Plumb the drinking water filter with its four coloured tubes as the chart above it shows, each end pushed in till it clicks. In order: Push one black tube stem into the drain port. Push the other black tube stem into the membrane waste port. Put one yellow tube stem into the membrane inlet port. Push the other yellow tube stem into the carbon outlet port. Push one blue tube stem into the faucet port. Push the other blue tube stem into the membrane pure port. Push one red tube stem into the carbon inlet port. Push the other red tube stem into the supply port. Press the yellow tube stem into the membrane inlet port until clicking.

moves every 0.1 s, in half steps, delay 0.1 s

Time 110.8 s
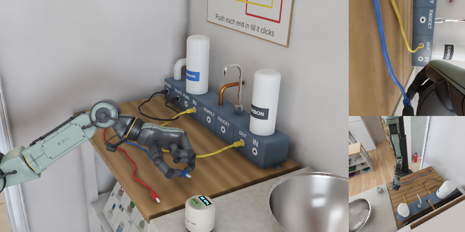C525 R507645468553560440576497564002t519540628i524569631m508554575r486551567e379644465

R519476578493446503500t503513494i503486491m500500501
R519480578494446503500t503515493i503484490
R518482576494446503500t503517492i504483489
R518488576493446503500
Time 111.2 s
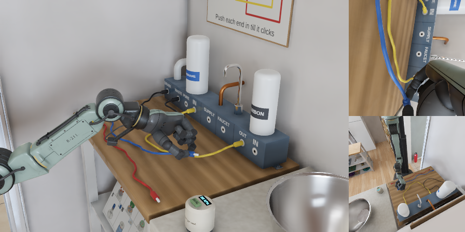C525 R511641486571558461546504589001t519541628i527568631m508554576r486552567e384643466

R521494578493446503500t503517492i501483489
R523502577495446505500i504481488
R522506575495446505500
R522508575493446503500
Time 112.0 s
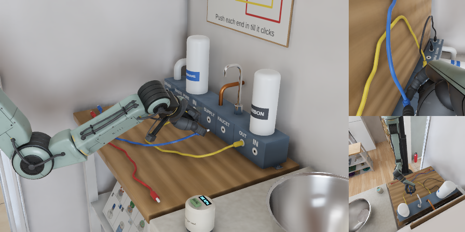C525 R522643522578561517466516593001t518541628i525568631m508554576r486552567e412632471

R539520535496474503500
R542520529498484502500t502518491i503482488
R537512524500492502500
R525506514500496500500
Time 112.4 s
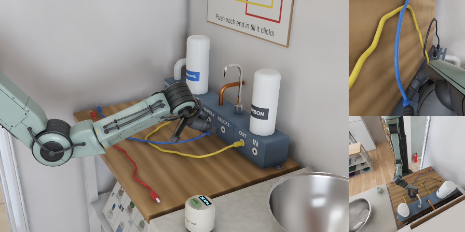C525 R529646529574562527454517587001t517541628i525568631m508554576r486552567e421626473

R511500504
Rt504515493i503483489
Rt504511496i502487492m500500499
Rt505507497i501491494
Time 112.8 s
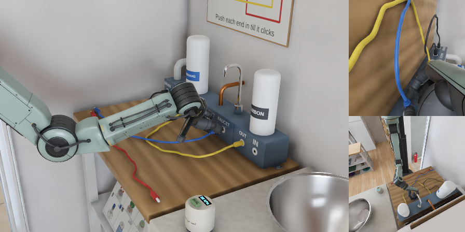C525 R531647530574562527453517587001t515541628i525568631m508554576r486552567e425623474

hold
Rt504508497
Rm500500501
hold
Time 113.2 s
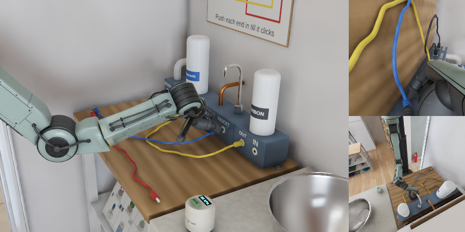C525 R532647530574562527453517587002t518540628i524568631m508554575r486552567e425623474

hold
hold
hold
hold
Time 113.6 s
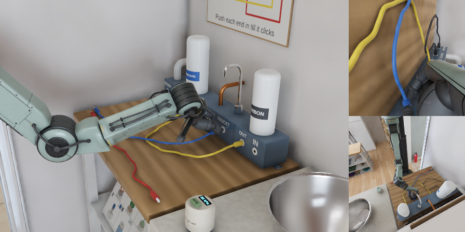C525 R532647530574562527453517587002t518540629i524568631m508554576r486552567e425623474

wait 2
R502502500
R504504497
R506502497
R506502499
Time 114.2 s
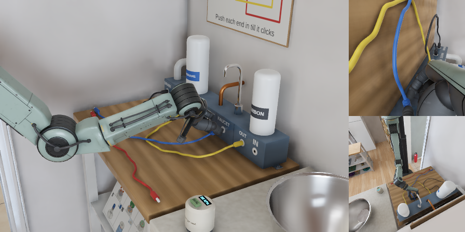C525 R532647530574562527453517587002t518540629i524568631m508554576r486552567e425623474

R505500503
R505500503
R507500503
R507500503
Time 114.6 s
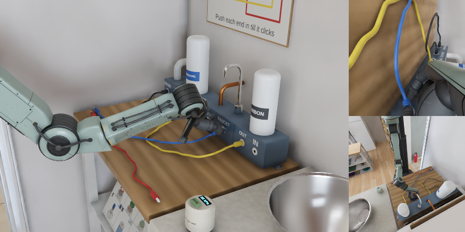C525 R533647530574562527453517587002t518540629i524568631m508554576r486552567e426622474

Rt502510496i502490494
Rt502512495i503488493
Rt502514494i503486492
Rt502515493i503485491
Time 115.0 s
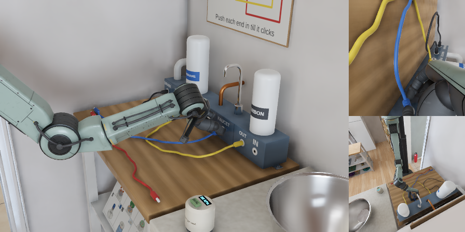C525 R534647531574562527453517587002t518540628i525568631m508554576r486552567e426622474

Rt501510495i500489493m500500499
Rt502509496i502489494
Rt503511495i503488493
R502498502498502502500t503514494i503485491m500500501
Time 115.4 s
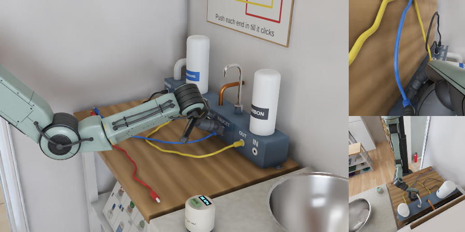C525 R534647531574562527453517587002t518541628i524568631m508554575r486552567e426622474

R503496504494510511500t502515493
R503494507491514516500t501511495i500490493m499500500
R510496510494508511500t502512495i499490494
R516498511t503514494i499488492
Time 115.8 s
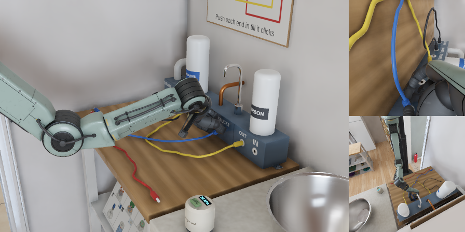C525 R534647531571568520457518589001t517541628i528567631m508554576r486552567e428620476

R518498511t503515493i501485491m501500500
R520498510t503517492i502482489
R520498510t502518490i504480487
R522498510t506519491i504482489
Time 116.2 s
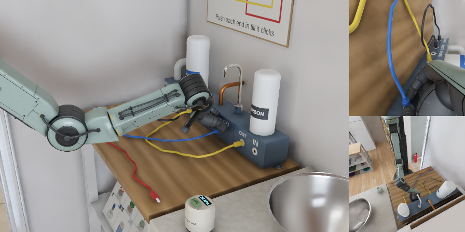C525 R536647532569569520457518589002t518541628i524568631m508554575r486552567e431617477

hold
hold
R515502505
R511504502
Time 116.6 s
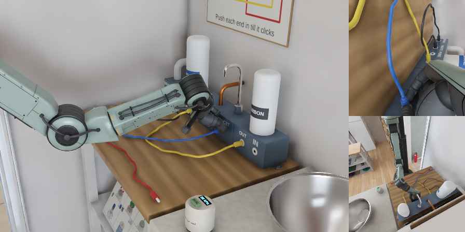C525 R536646533570568521457517588002t522541629i524568631m509554575r486552566e431617477

hold
hold
R508506500t502513494i503488493r500500501
R504506499t500503499i500497499r500500501
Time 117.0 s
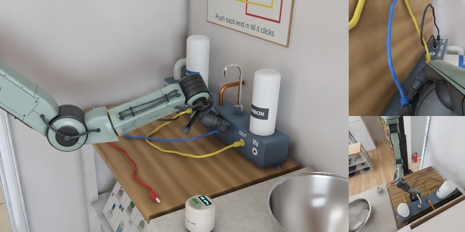C525 R536646533570568521457517589001t522541629i524568631m509554575r486552566e431617477

R497508496500500498500t500499500i499500500r500500499
R486510492501496496500i499501500r500500499
R475510486505492493500t501498500i500501500
R469508485506492491500i500501500
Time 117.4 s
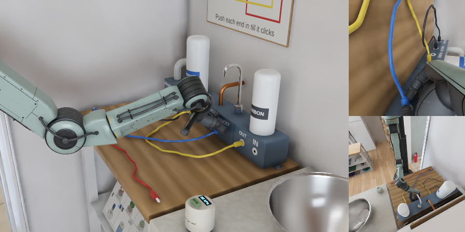C525 R535647532572566522456518588003t521539629i524569632m509554575r486552566e429620476

R478506490503494493500t501497499i500504499
Rt500495499i499507499m500499505r500498505
Rt500497500m500498509r500498506
R500500500500500500500t500500501m499499510r500499506
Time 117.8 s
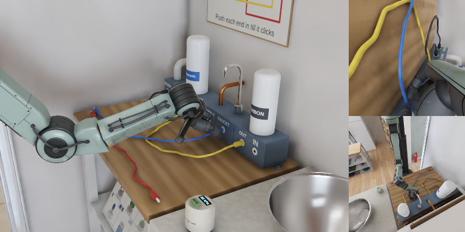C525 R531647530574562527453517587009t522536629i524573631m509554576r486551567e424624474

Rt500502500m499500507r500499507
Ri500498500m499500506r501499508
R500502500t500504500i501495500m500500504
Rt500504500i501495500r500500503
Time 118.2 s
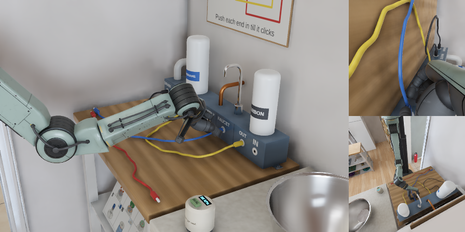C525 R531647530574562527453517587009t522536629i523576631m508552587r486549577e424624474

Ri501495500
Rt500502500i500495500
Ri500495500
Rt500503500i501495500
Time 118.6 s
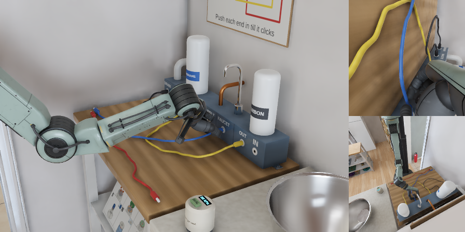C525 R531648530574562527453517587002t522540629i524570631m508552590r486549579e424624474

Rt500504500i501495500
Rt500500499i501495500
Rt500499499i501494499
R502500502t500505497i500495497m500500499
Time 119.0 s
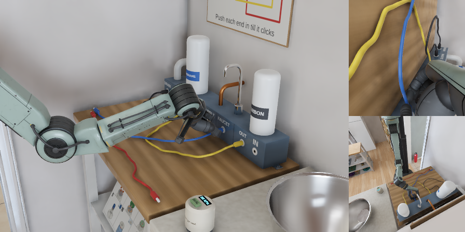C525 R531648530574562527453517587000t522541630i525565632m508552590r486549579e424624474

Rt500507497m500500497r500500498
Rt500508498m500500496r500500497
Rt500508498i501496498m500500496r500500496
Rt500508497i501495497m500500496r500500497
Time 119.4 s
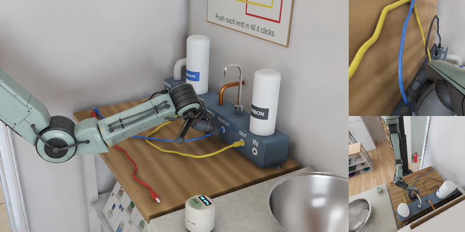C525 R531648530574562527453517587000t522541629i525564631m508553587r486549578e424624474

Ri501494497r500501497
R503500504t500509496
R507500507t501509496i502493496m500500499
R514500510t501510496
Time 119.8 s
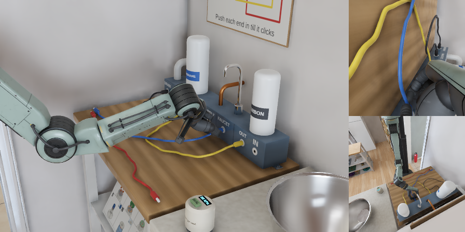C525 R531648530574562527454517587000t523542629i525564631m508553583r486550574e424624474

R518498511i501492496m500500499
R521498514t500511496r500500499
R521500516i501491496m500500499
R521498514t500512496m500500499r500500499
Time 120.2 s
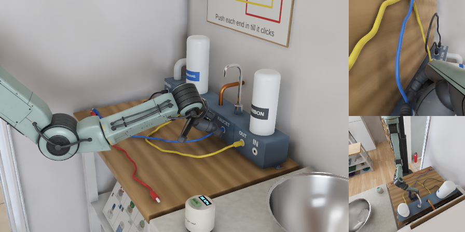C525 R532648531573563527453517587000t524542628i525564630m508553582r486550573e426622475

Ri502490495m500500499r500500499
Rm500500499
R516500509t500513495i502489494m500500499r500501499
R509498506
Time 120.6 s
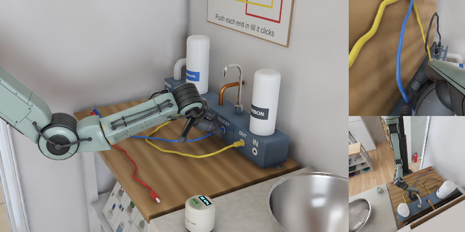C525 R532648531573562527454517587000t524542628i525564630m508553581r486550572e426622475

R509498506t500514495i502488494m500500499r500500499
R509498506
Rt499515494i502488493m500501498r500500499
Rt500516494i502487493r500501499
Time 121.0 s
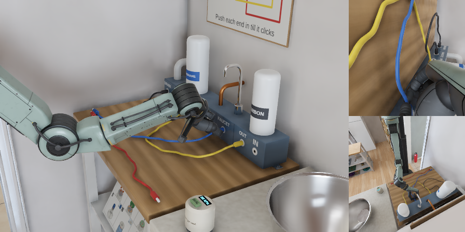C525 R532648531573562527454517587000t525542628i526563630m508553580r486550571e426623474

hold
R505498505t499508500i500496501m500499502r500499501
R500498502t498490511i497515510m500499506r500498506
R500498502t496478514i495528513m500499508r500497508
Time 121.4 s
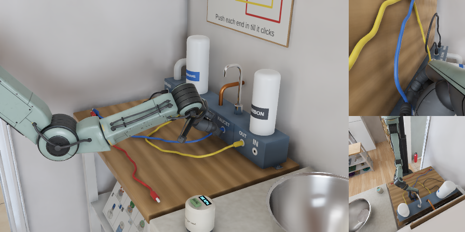C525 R532647531574562527453517587000t524542631i525566634m508553581r486549572e425623474

R502498502t495470513i494535511m500500508r500499507
R491480496t494479506i497521505r500500504
R475458488m500500503
R464450492502502502500t498498501
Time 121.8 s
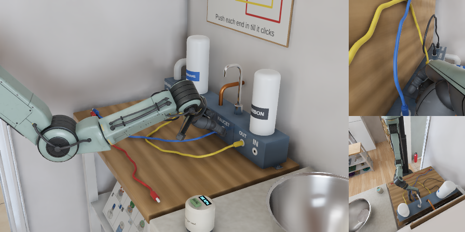C525 R530644530574562527453517587042t518515644i519599645m508552589r486548579e425623474

R458458502503506507500
R445474522510518521500
R434486539516528532500t501500500
R419492548519532537500
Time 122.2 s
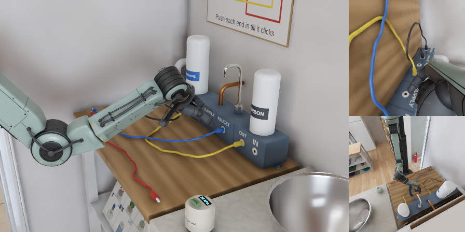C525 R520636532569568524461508592043t517514644i519599645m508552590r486549579e420627474

R414490553521534537500t502500500
R412490553521536539500
R412492553521536539500
R414494553521534539500
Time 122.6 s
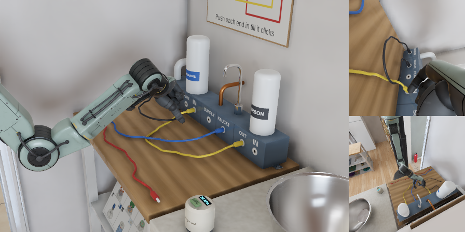C525 R497635545551584519492483598043t519514644i519599645m508552590r486549579e407634478

R414494551521534539500
R414494551522536541500
R412494551522536541500
R414494551521534539500
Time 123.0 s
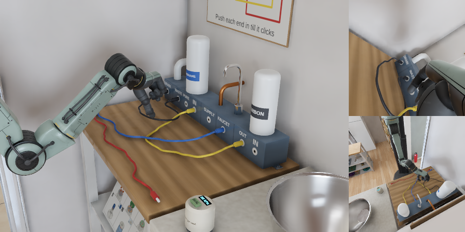C525 R480634555532592521521471593043t519514644i519599645m508552590r486549579e399637480

R414494551521534539500
R414494551521534539500
R413494549521534539500
R412496549521536539500
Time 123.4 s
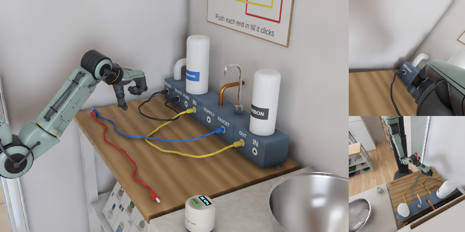C525 R459633566511595531554468578043t519514644i519599645m508552590r486549579e388641481

R413496549521536539500
R421498543521534539500
R432504537521532539500
R452524525516528534500
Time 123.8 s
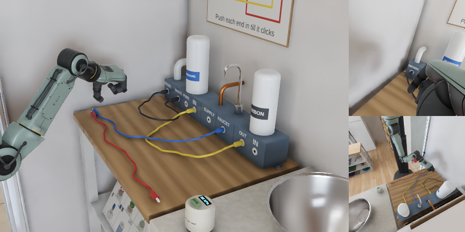C525 R440632577494589545580477555043t519514644i519599645m508552590r486549579e379643480

R472540515512520522500
R487530507506510511500
hold
R500500500500500502500
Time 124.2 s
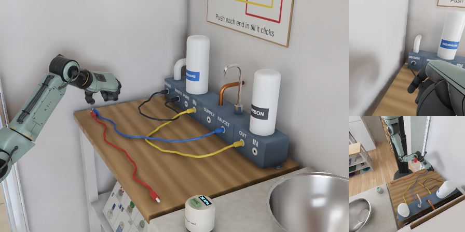C525 R435638580488584553589486543043t519514644i519599645m508552590r486549579e373644477

R500500500
hold
R500500500500498500500
R503494506500486500500
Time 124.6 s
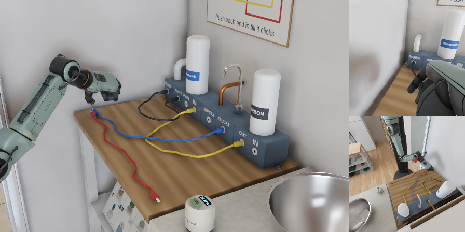C525 R435638580487584553589487543043t519514644i519599645m508552590r486549579e374644477

R506492509500474500500
R505512507500478500500
R503532504500486500500
R500526502
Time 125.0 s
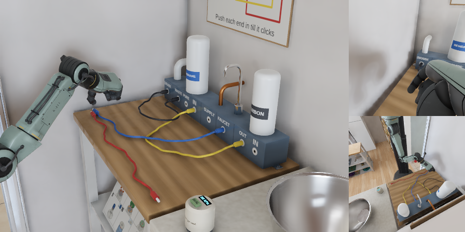C525 R435639582480584550582487556043t519514644i519599645m508552590r486549579e377643479

hold
hold
hold
R506520509
R509540517
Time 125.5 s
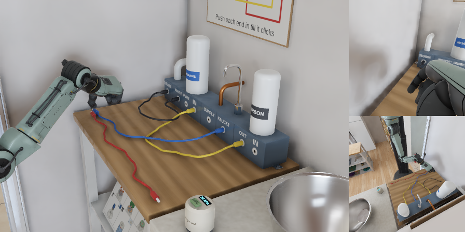C525 R435642582479584550581486557043t519514644i519599645m508552590r486549579e376644478

R507544513
R505536507
R512522508
R521510512
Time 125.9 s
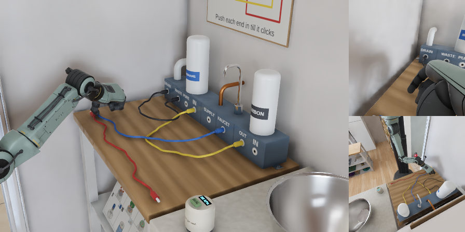C525 R437650585479584550581487557043t520514644i519599645m508552590r486549579e375644477

R528508519t499500499
R531506523t498500499
R531504523t496500499
R528504519t496501500
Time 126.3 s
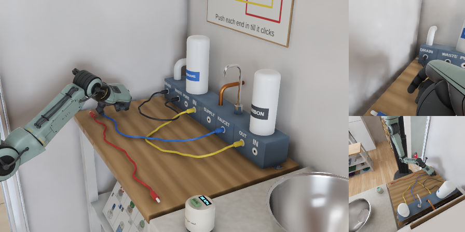C525 R443651589478584550581487557044t522513644i519599645m508552590r486549579e380642482

R512498508502500498500t495501500
R494494501t495502500
R483498509
R481502520
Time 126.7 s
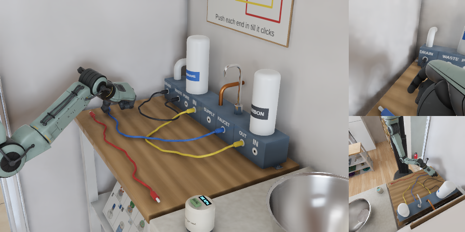C525 R444650591479584550581486557042t518514643i519599645m508552590r486549579e381642483

R486506525
R494508523t501500500
R499508514
Rt501500500
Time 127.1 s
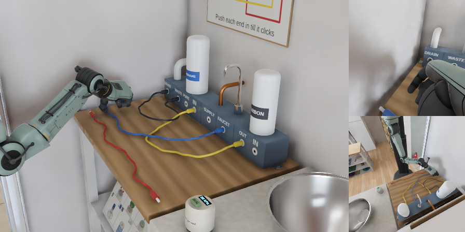C525 R442651595479584550581486557041t517515643i519599645m508552590r486549579e381641485

Rt501500500
Rt501500500
hold
hold
